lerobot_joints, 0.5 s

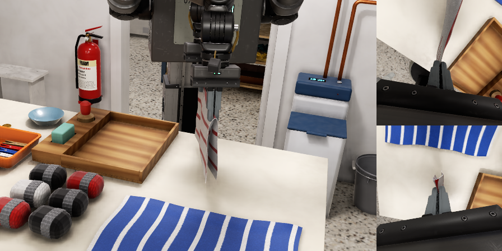R joints 118 3 -118 81 -66 22 -11, 606 -61 198, 18 0 -98, -1 -100 0, 3. L joints 126 -9 -106 108 -63 18 28, 417 -53 198, 17 0 -98, -1 -100 0, 3. Torso joints 752. Base. Camera 1619 -287 658, -89 15 -43, 13 99 6
{"right_j1.pos": 118.3, "right_j2.pos": 2.6, "right_j3.pos": -118.0, "right_j4.pos": 80.8, "right_j5.pos": -65.8, "right_j6.pos": 22.1, "right_j7.pos": -11.2, "right_grip.pos": 2, "left_j1.pos": 126.0, "left_j2.pos": -9.1, "left_j3.pos": -105.5, "left_j4.pos": 108.4, "left_j5.pos": -63.2, "left_j6.pos": 18.1, "left_j7.pos": 27.9, "left_grip.pos": 2, "t1.pos": 752.2, "forward.pos": 0.0, "left.pos": 0.0, "turn_left.pos": 0.0}

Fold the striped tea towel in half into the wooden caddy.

{"right_j1.pos": 122.6, "right_j2.pos": 6.9, "right_j3.pos": -117.8, "right_j4.pos": 85.4, "right_j5.pos": -64.6, "right_j6.pos": 24.9, "right_j7.pos": -22.8, "right_grip.pos": 4, "left_j1.pos": 129.9, "left_j2.pos": -18.1, "left_j3.pos": -102.8, "left_j4.pos": 95.2, "left_j5.pos": -66.6, "left_j6.pos": 27.3, "left_j7.pos": 36.8, "left_grip.pos": 4, "t1.pos": 751.7, "forward.pos": -0.1, "left.pos": 0.0, "turn_left.pos": 0.0}
